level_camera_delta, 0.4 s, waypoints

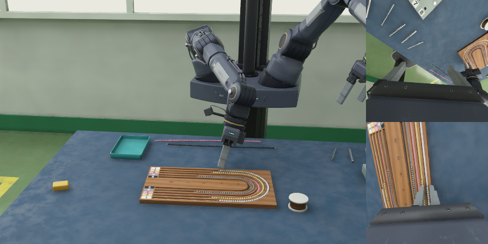R 117 638 1239, -28 93 -23, 11 27 96, 13. L 523 449 1306, -33 93 17, -77 -16 -61, 110. Camera 1494, 0 37 93, 100 1 0

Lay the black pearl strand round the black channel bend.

R413472604512500485500 L500500500
